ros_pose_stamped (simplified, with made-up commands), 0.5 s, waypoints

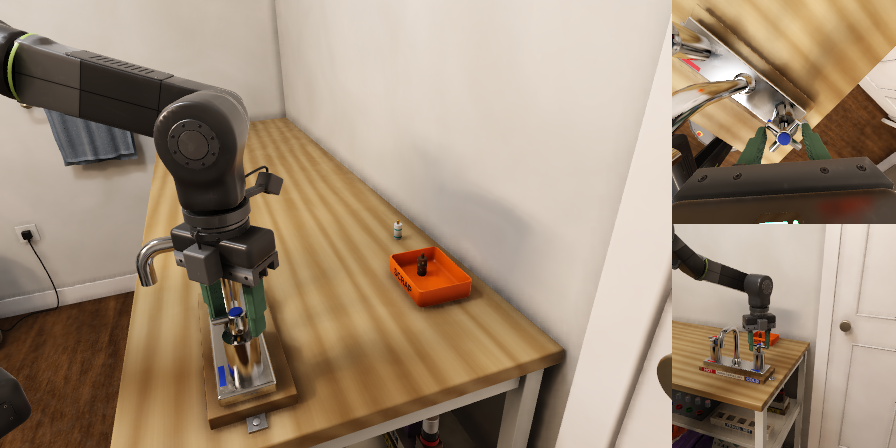R 303 -503 941, 0 0 -100, 8 -100 0, 50. Camera 22 -834 1262, 76 49 -44, 52 -85 -5
pose: {position: {x: 0.3028, y: -0.5028, z: 0.9415}, orientation: {x: -0.999, y: -0.042, z: 0.000, w: 0.001}}
gripper: {position: 0.0496}

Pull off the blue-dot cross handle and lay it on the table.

pose: {position: {x: 0.3021, y: -0.5026, z: 0.9400}, orientation: {x: -0.999, y: -0.043, z: -0.001, w: 0.001}}
gripper: {position: 0.0096}
